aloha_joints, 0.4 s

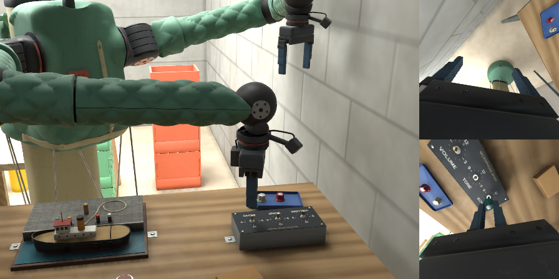R joints 94 27 -97 85 -86 85 -159, 872 -50 899, 0 0 -100, 59 -81 0, 18. L joints 119 67 -103 115 -74 98 -133, 652 391 1089, 0 0 -100, 0 -100 0, 110. Torso joints 563. Camera 1429 -712 1349, -68 65 -34, 70 72 -1
[2.080, 1.176, -1.806, 2.005, -1.297, 1.703, -2.316, 1.00, 1.646, 0.465, -1.689, 1.477, -1.498, 1.491, -2.766, 0.17, 0.563]

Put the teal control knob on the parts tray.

[2.081, 1.176, -1.806, 2.005, -1.297, 1.703, -2.316, 1.00, 1.648, 0.459, -1.687, 1.476, -1.496, 1.494, -2.762, 0.00, 0.562]
